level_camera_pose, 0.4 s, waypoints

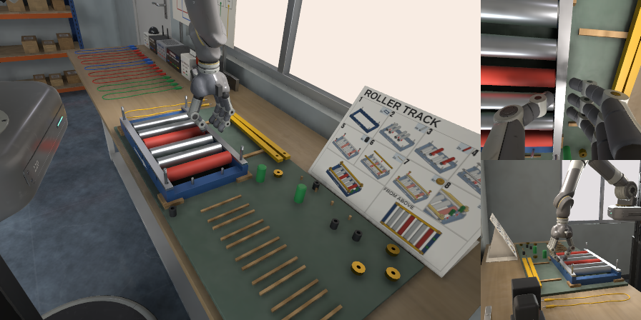R -62 453 825, 3 100 3, 83 -5 56, 24, tips 0 -25 176, 30 22 178, 0 22 178, -30 22 178. Base. Camera 1363, 5 58 81, 100 -8 0
R484613456503600503583495556024t500500500i500500500m500500500r500500500 B500500500

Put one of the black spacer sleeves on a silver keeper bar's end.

R495596446501600500583500556024m500501500r500501500
